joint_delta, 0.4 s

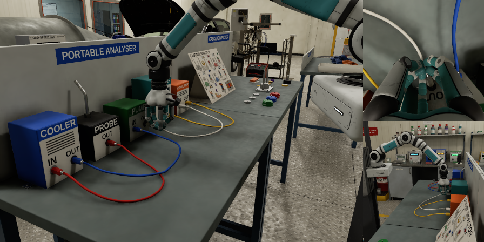R joints 22 57 76 0 46 -21, 658 -237 44, 1 -1 -100, 100 -1 1, 6, tips 0 -11 145, 14 -6 146, 6 10 144, -9 6 144, -4 -2 141. Torso joints 800. Base. Camera 404 774 419, 16 -93 -32, -99 -17 0

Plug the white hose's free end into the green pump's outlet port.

R501471560511377491518t500525480i463513466m480472470r522474469l526510474 B500500500
